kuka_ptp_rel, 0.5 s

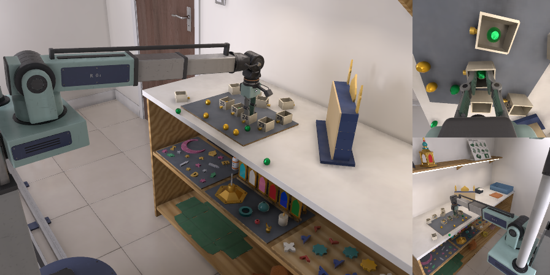R joints 7 84 165 189 0 -84 -107, 853 -101 46, 0 0 -100, 99 16 0, 20. Torso joints 692. Base. Camera -218 -1245 801, 52 70 -49, 81 -59 1

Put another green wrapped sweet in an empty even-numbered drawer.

PTP_REL {A1 1.17, A2 2.52, A3 -7.8, A4 -8.1, A5 0.01, A6 -2.51, A7 2.64}
